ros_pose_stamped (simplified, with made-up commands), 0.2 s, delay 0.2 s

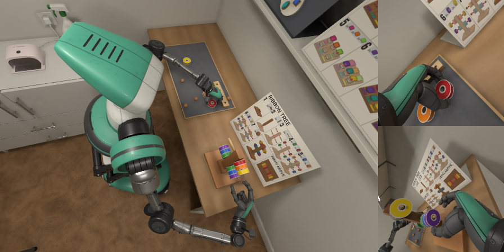R 466 -416 927, -2 100 4, 98 3 -20, 61, tips 15 9 124, 23 85 125, 6 85 125, -10 40 66, -22 39 59. L 553 105 828, 0 0 -100, -98 20 -1, 49, tips 15 -13 125, 24 -76 126, 6 -77 126, -10 -40 66, -22 -39 59. Base. Camera 100 -411 1783, 24 37 -90, 95 -30 13
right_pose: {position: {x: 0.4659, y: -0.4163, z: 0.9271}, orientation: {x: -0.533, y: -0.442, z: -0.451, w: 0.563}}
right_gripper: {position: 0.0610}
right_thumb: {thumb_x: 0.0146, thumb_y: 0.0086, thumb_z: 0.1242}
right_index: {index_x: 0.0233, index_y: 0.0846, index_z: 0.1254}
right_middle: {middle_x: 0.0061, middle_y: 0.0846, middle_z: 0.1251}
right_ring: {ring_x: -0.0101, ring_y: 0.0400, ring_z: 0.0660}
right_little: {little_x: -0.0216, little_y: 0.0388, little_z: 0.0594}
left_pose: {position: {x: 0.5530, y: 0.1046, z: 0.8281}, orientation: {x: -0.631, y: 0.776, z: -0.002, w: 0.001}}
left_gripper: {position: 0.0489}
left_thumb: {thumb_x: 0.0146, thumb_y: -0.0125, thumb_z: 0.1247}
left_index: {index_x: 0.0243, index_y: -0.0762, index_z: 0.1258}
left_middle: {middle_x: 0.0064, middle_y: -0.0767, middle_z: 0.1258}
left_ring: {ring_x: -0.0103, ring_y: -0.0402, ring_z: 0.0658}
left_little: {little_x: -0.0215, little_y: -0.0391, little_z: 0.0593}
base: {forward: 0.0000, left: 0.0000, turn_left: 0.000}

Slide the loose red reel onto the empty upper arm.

right_gripper: {position: 0.0613}
right_thumb: {thumb_x: 0.0146, thumb_y: 0.0085, thumb_z: 0.1242}
right_index: {index_x: 0.0233, index_y: 0.0848, index_z: 0.1254}
right_middle: {middle_x: 0.0060, middle_y: 0.0844, middle_z: 0.1251}
right_ring: {ring_x: -0.0102, ring_y: 0.0400, ring_z: 0.0662}
right_little: {little_x: -0.0213, little_y: 0.0388, little_z: 0.0595}
left_pose: {position: {x: 0.5515, y: 0.1031, z: 0.8463}, orientation: {x: -0.634, y: 0.773, z: -0.003, w: -0.005}}
left_gripper: {position: 0.0323}
left_thumb: {thumb_x: 0.0156, thumb_y: -0.0280, thumb_z: 0.1227}
left_index: {index_x: 0.0232, index_y: -0.0718, index_z: 0.1249}
left_middle: {middle_x: 0.0064, middle_y: -0.0707, middle_z: 0.1242}
left_ring: {ring_x: -0.0103, ring_y: -0.0402, ring_z: 0.0628}
left_little: {little_x: -0.0205, little_y: -0.0391, little_z: 0.0563}
